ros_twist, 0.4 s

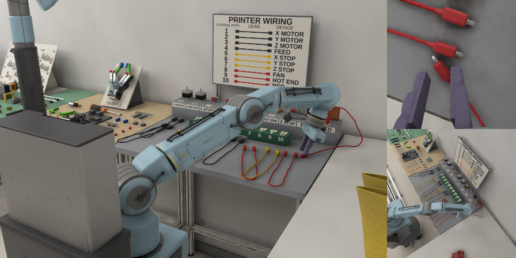R 634 -304 883, -19 25 -95, 81 58 -1, 26. Base. Camera -644 -628 1419, 80 49 -34, 52 -86 -1

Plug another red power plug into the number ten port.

twist: {linear: {x: -0.001, y: 0.000, z: -0.036}, angular: {x: 0.00, y: 0.00, z: 0.00}}
gripper: {position: 0.026}
cmd_vel: {linear: {x: 0.000, y: 0.000}, angular: {z: 0.000}}
